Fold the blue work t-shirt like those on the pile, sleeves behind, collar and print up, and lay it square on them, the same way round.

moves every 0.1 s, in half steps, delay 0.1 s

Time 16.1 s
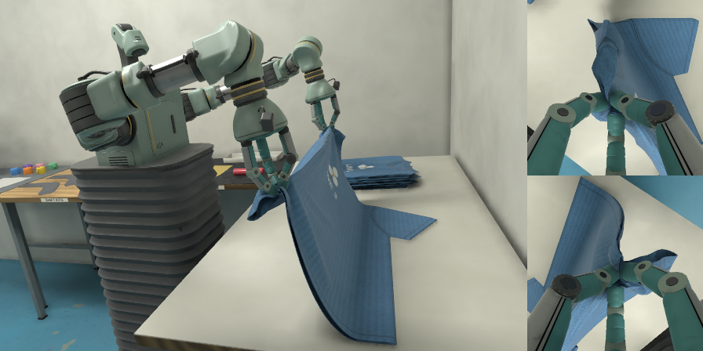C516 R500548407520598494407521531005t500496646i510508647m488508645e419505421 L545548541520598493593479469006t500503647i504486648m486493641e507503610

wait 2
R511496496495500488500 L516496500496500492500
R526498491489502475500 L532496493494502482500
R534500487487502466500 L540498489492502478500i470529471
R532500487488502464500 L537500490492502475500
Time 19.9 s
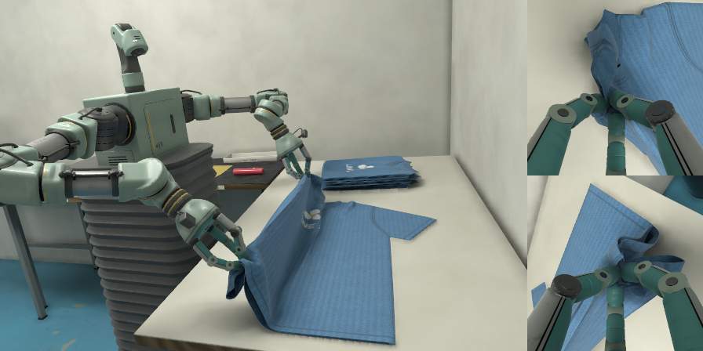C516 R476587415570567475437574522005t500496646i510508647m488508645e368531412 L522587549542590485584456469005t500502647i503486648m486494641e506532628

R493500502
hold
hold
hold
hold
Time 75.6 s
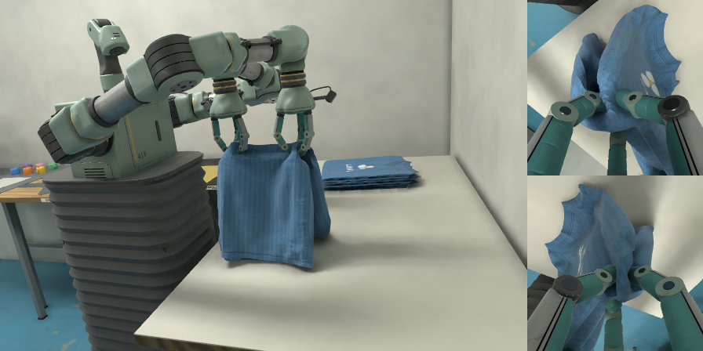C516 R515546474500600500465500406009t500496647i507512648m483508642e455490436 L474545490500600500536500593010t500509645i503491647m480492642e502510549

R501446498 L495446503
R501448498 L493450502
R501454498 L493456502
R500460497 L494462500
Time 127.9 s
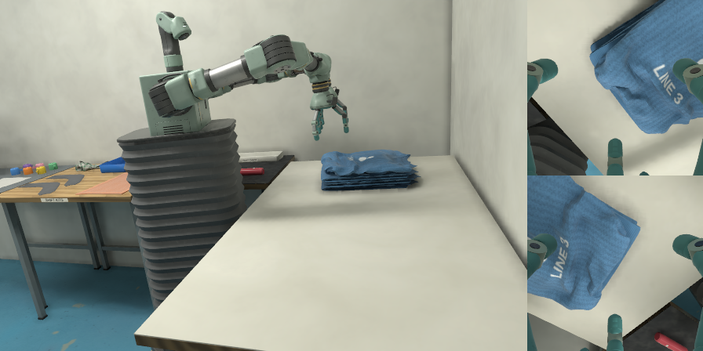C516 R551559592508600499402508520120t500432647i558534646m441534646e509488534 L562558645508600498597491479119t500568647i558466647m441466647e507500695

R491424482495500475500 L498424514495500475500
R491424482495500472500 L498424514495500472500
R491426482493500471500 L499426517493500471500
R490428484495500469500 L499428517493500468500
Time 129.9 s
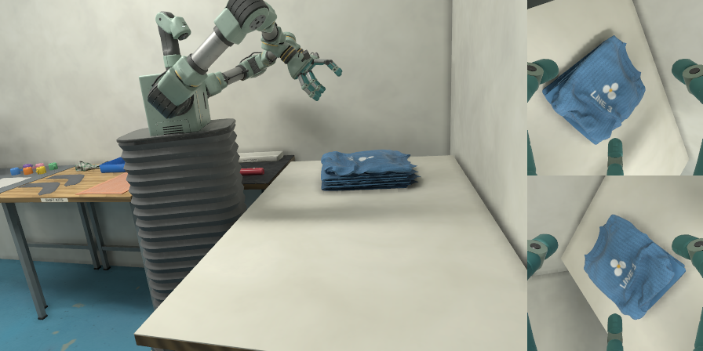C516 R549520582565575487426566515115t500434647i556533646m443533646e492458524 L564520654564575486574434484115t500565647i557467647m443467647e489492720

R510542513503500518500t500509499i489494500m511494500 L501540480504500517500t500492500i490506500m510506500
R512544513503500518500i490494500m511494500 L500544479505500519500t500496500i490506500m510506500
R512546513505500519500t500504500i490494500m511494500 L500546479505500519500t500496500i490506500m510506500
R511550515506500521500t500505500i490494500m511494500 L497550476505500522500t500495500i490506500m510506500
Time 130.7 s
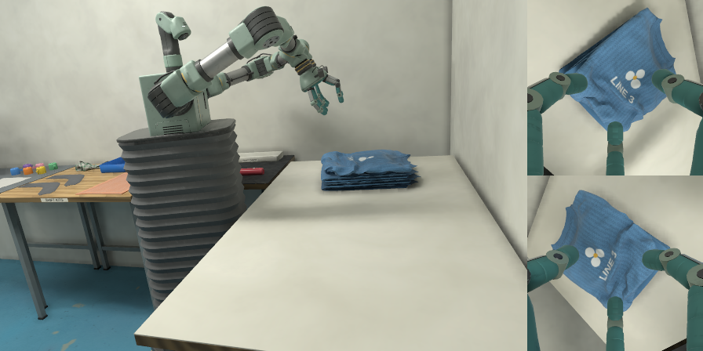C516 R554540589542590491412543518061t500456646i531518647m469518646e502472530 L565540647542590491588457481062t500545647i532482647m468482647e498495709

R513560516506500521500t500508500i499500500m500499500 L499558476505500522500t500488500i497502500m503502500
R513558516506500521500t500504499i490494498m510494498 L499558476505500522500t500495499i490506498m510506498
R511558515506500521500t500502500i499499500m501499500 L499558476506500521500t500497500i499501500m501501500
R511558515505500519500t500506499i493496498m506496498 L498558477505500519500t500498500
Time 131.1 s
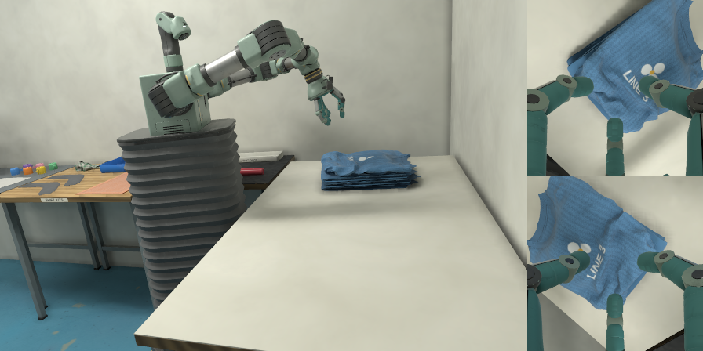C516 R556549592532595494407532519048t500464646i526515646m474515646e505479533 L565549644531595493593468480047t500535646i526485646m474485646e502498704

R511560515505498519500t500514497i486492495m513492495 L500558479505500519500
R511560512503500518500t500501500i500501500m500501500 L500558482503500518500t500499500
R511558512503500518500t500497501i507504502m494504502 L499558483503500518500
R509556511503500515500 L499556483503500515500
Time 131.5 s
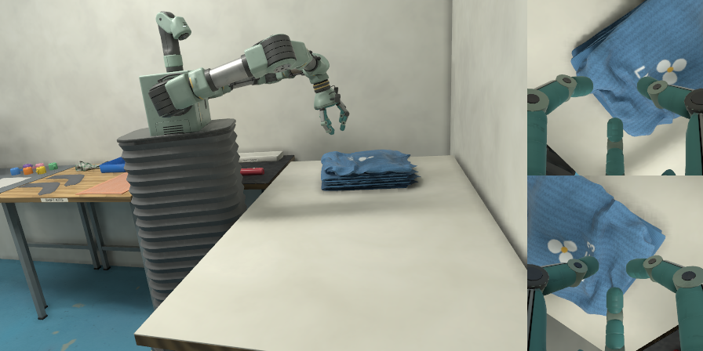C516 R558561594520598496404520520034t500472645i520512644m480512644e509488537 L565560640519598496596480479050t500533647i529484647m472484647e506502697

R508554509504500514500 L499556486504500514500
R505554507504500511500 L497552487503500513500
R503552505504500511500 L498552490504500511500
R503550505502500510500 L498548490502500510500
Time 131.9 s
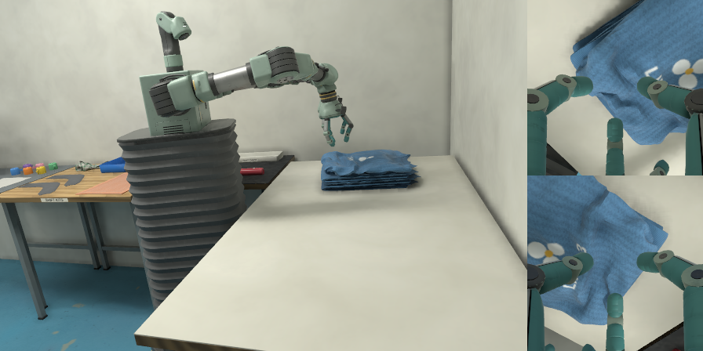C516 R560571596511599498403511520049t500468646i528516646m472516646e511496542 L565571638510599498597490479050t500533647i529484647m471483647e509507691

R502548504501500508500 L498548493502500507500
R502546501502500507500 L498546493500500506500
R502542501503500505500 L498542496500500506500
R500540500502500504500 L498540496500500506500
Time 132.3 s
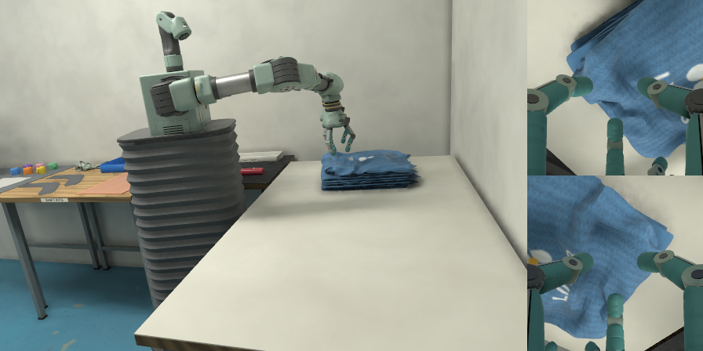C516 R561580597505600499402505520049t500468646i528516646m472516646e512503545 L565580637505600499598495479050t500533647i529484647m471483647e511512687

R500538500502500504500 L498536496502500504500
R500534500500500506500 L498536496502500504500
R500532500 L498532496502500504500
R497528500500500503500 L497528497
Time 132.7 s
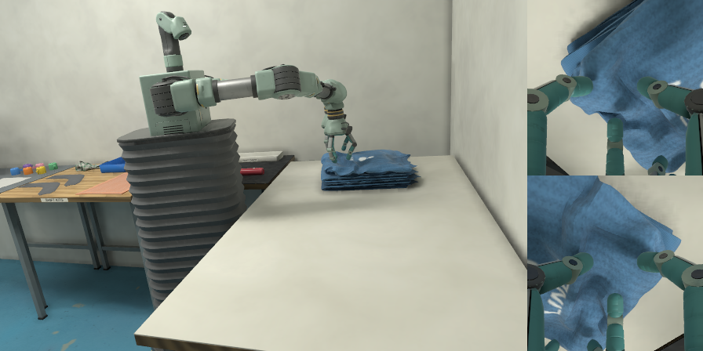C516 R561587597502600500402502520049t500468646i528516646m472516646e513509547 L565587637502600499598498479050t500533647i529484647m471483647e512516684

R497528500 L497526497500500503500
R498524499502500501500 L497524497
R498522499 L497522497
R497518497 L496520499502500501500
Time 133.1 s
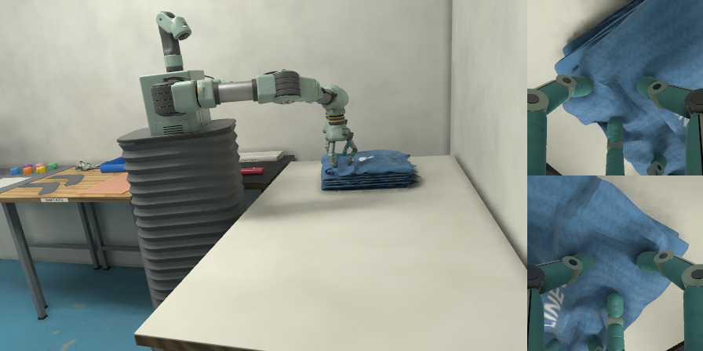C516 R562592598501600501402501520049t500468646i528516646m472516646e513513549 L565592636500600500598500479050t500533647i529484647m471483647e512519682

R496516499 L497516500
R494508498500500500500 L496508499
R491504498 L494502500
R486500498 L492498501
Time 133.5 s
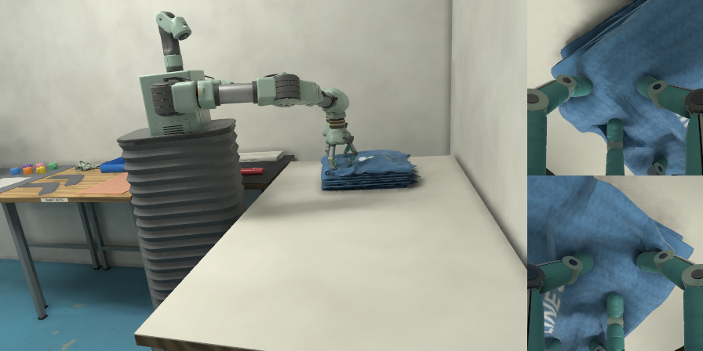C516 R561595598500600501402500520049t500468646i528516646m472516646e513515549 L565595636500600500598501479050t500533647i529484647m471483647e512521681

R483500499t500499501 L491498505
R481498497 L489498504
R481498497m499501501 L489498504
R480498499 L489498504
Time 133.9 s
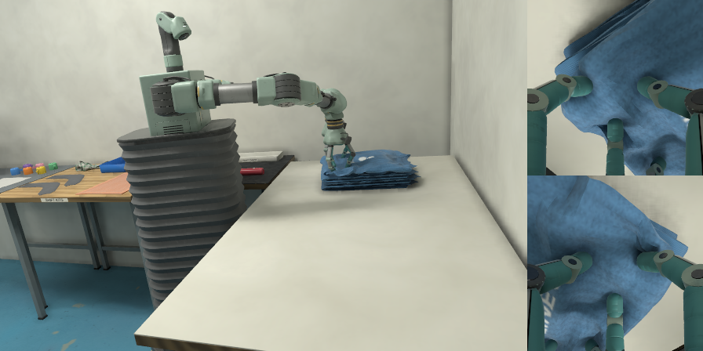C516 R559595598500600501402500520050t500466647i529516646m472516646e513515547 L563595637500600500598500479050t500533647i529484647m471484647e512521683

R480498499t500501500 L488498505
R480498499 L488498505i499499500
R480498499 L488498505
R480498499i500501501 L489498504
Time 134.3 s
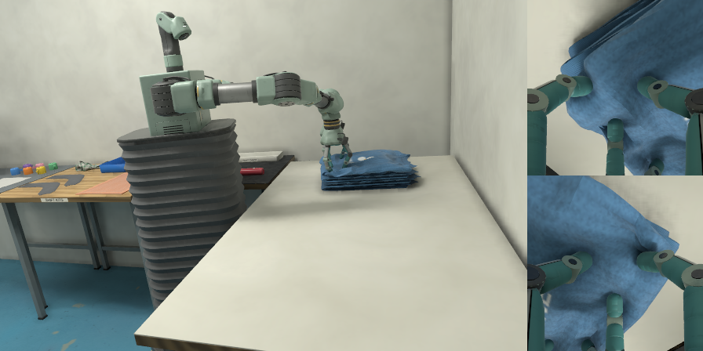C516 R556595598500600501402500520051t500466647i529516646m471516647e512514546 L562595638500600500598500479050t500533647i529483647m471484647e511521685

R483498499t500501499m500501500 L489498504
R483498499 L489498504i500501500m501499500
R487498500t500501499i500501500
R490498499
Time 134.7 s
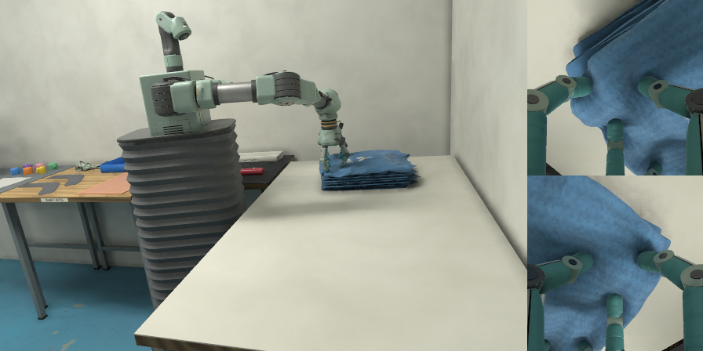C516 R554595598500600501402500520051t500467646i529517647m471516647e512514544 L560595639500600500598500479050t500534647i528483647m471483647e510521686

Rt500501500
Rm501501500 Lt500499500
R497498497 L496496499
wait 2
Ri500500499 L497498500
Rm501501499 Lt500498500
L497496500m500501500
R497488497 L497488500t500498499
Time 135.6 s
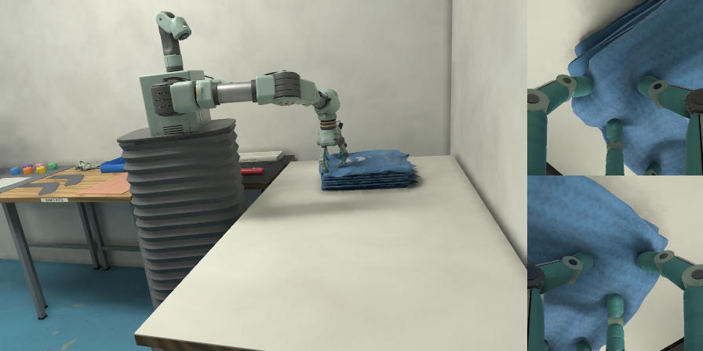C516 R553595598500600501402500520050t500467646i528517646m471517647e512514543 L560595639500600500598500479050t500533647i528484647m472483647e510521687

R497480497 L497478500
R497468497 L497470500
R497464497m500499500 L497464500t500501500
R497458497 L497460500
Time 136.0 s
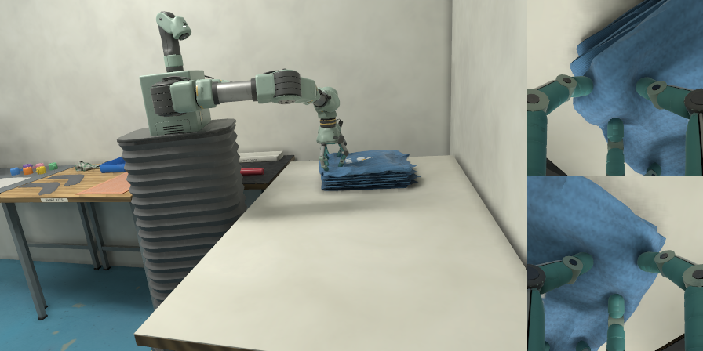C516 R553593598500600501402500520050t500468646i529517646m472518646e512512543 L560592639500600500598500479049t500531646i528484647m471484647e510519687

R497458497t500499500 L497456500m500499500
R495454496 L499452502
R497450495 L497450503
R497446495 L499446504
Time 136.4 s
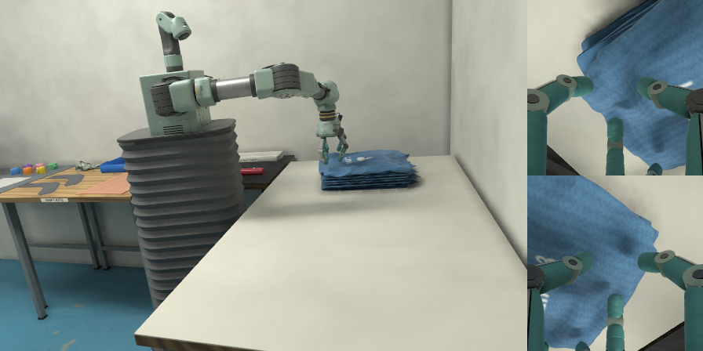C516 R553586597500600501402500520050t500467646i529517646m472517646e512507542 L560585639500600500598500479049t500533646i528484647m471483647e510515688

R497448495 L497448503
R495462496 L499462502
hold
hold
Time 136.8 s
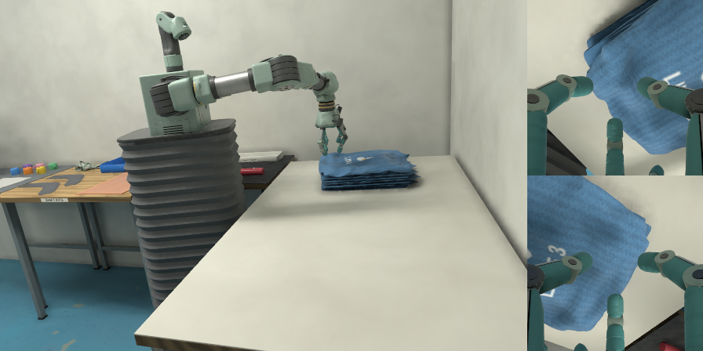C516 R553577597500600501402500520050t500467646i529517646m472517646e512502540 L560577640500600500598500479050t500533646i528484647m471483647e510510689

hold
hold
L496496499
R497486497t500491500i508504500m492505500 L496486499t500509500i508495500m493496500
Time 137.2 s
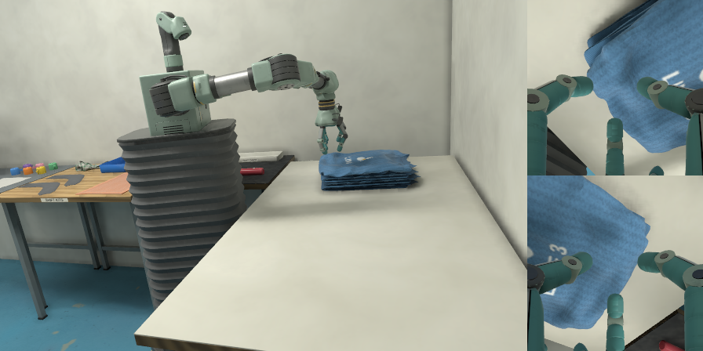C516 R553577597500600501402500520050t500467646i529517646m472517646e512501540 L561577640500600500598501479050t500533646i528484647m471483647e510509689

R497466495498500499500t500483500i515509500m484509500 L497466503500500497500t500517500i515491500m485492500
R496446492498500496500t500476500i521512500m478512500 L498446506498500496500t500524500i521488500m479488500
R493436489498500493500t500475500i524514500m476513500 L498436509498500493500t500525500i523487500m476487500
R492434488498500490500t500473500i525514500m476514500 L498432509498500490500t500527500i524486499m476486499
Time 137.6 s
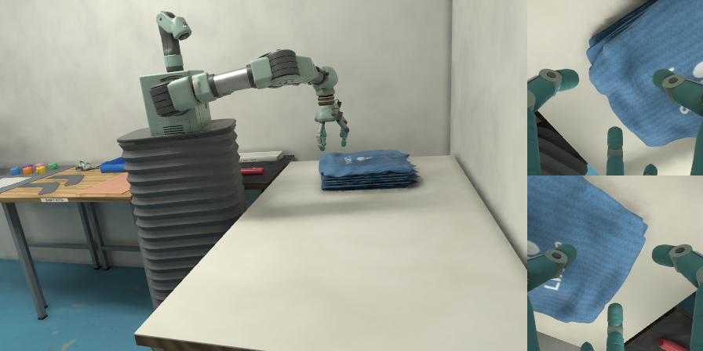C516 R553571596501600500402501520089t500447647i545526647m455526647e511498540 L561571641501600500598499479088t500553647i545474647m455474647e510507690

R492432488497500487500t500475500i519511501m481511501 L499434510497500487500t500523500i523487499m477487499
R493432486497500485500t500485500i514508500m486509500 L499432510497500485500t500516500m485491499
R492432485499500483500 L500432513497500482500
R492432485495500481500t500498499 L498430514495500481500t500504500
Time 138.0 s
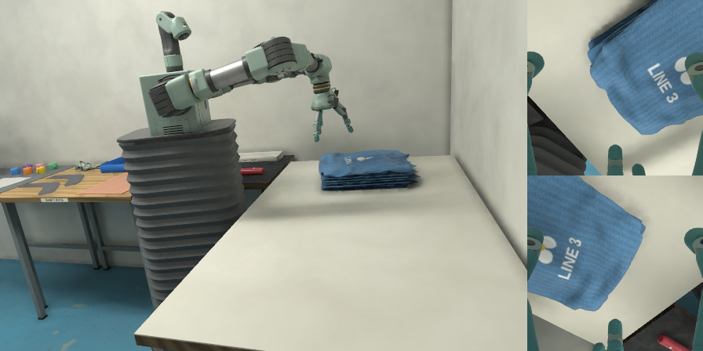C516 R552560594509600498403510520142t500419647i569540647m431540647e509490536 L561559643509600498597491479142t500580647i570460646m430460646e507501695

R490430484495500478500t500499500m499500500 L498430514495500478500
R490430484495500475500 L500430516495500475500
R490432481495500475500 L501430517496500473500t500499500
R490434481495500472500 L500432518495500472500t500499500
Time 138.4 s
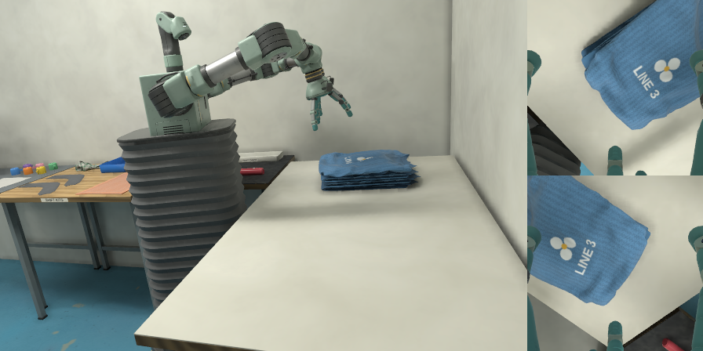C516 R551548591523597496405524520142t500418647i571541647m429541647e506480532 L562547646523597495595476480142t500583647i571459646m429459646e503495701

R491434479495500472500 L499434517495500472500
R490436481493500471500 L499436517493500471500
R490438481493500471500 L500438518493500471500
R488442480493500471500 L501440517493500471500
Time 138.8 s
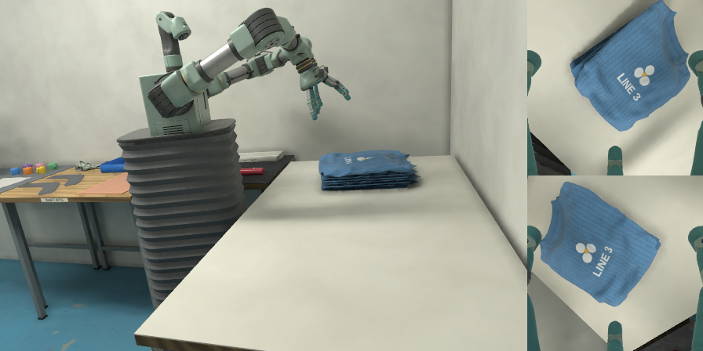C516 R550536588540591492410541518142t500418647i571541647m429541647e501471528 L563536649540591492589460481142t500582647i571459646m429459646e498492708

R490444481495500472500e471456488 L501444517495500472500
R491446479495500472500 L500446516495500472500
R493450481493500474500 L500450516495500475500
R491454482494500476500 L498454514495500475500
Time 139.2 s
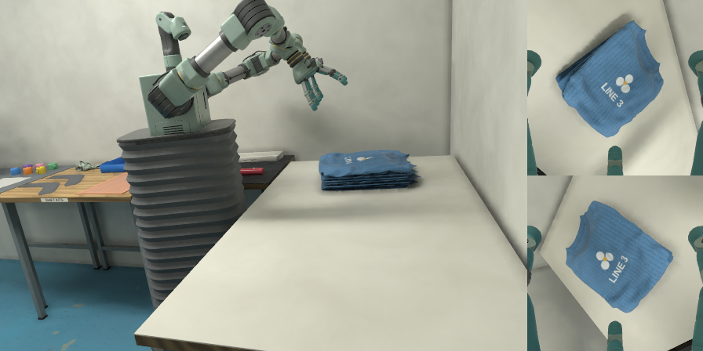C516 R550526584555583489419556516142t500418647i571541647m429541647e495463526 L564526652555583488581444483142t500582647i571459646m429459646e492491715

R492458485495500478500 L500458513495500478500
R493468486497500485500 L499468510497500482500
R495482493498500490500
hold
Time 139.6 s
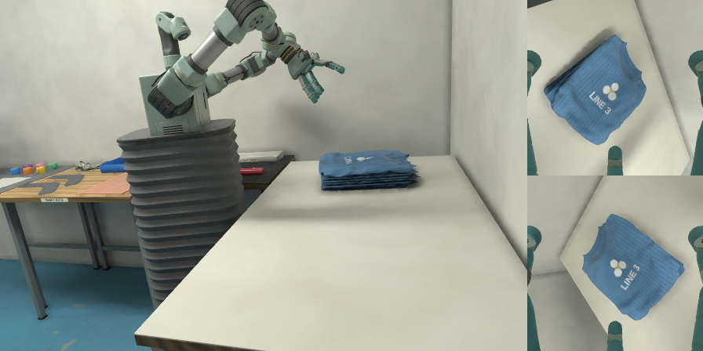C516 R549520582565575487426566515142t500418647i571541647m429541647e491458525 L564520655565575486573434484142t500582647i571459646m429459646e488492719

hold
hold
R497496497
L497496497
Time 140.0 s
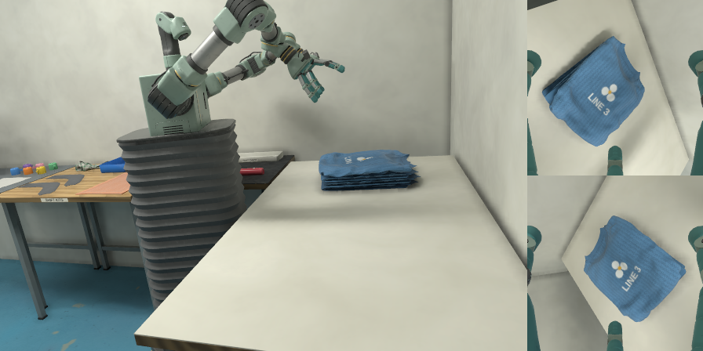C516 R549520582566574486427567514142t500418647i571541647m429541647e491457525 L565519655565574486573433484142t500582647i571459646m429459646e488492720

hold
R497498497
hold
hold
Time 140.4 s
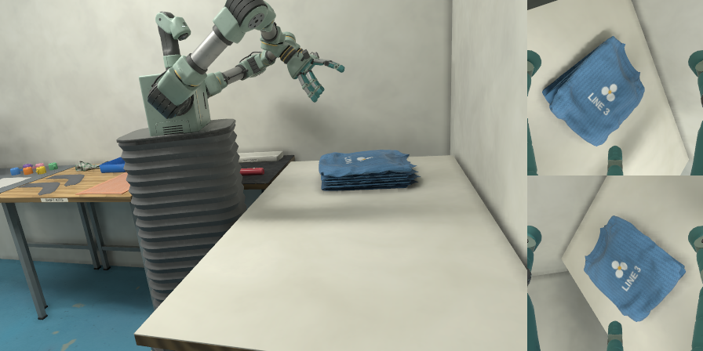C516 R549519582566574486427567514142t500418647i571541647m429541647e491457525 L565519655565574486573433484142t500582647i571459646m429459646e488492720

hold
hold
hold
hold
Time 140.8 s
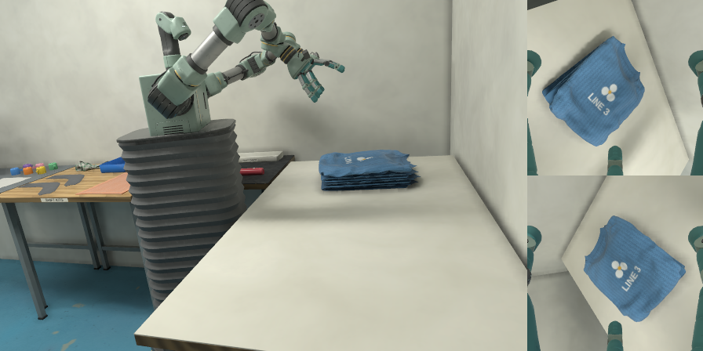C516 R549519582565574486427567514142t500418647i571541647m429541647e491457525 L565519655565574486573433484142t500582647i571459646m429459646e488492720

done
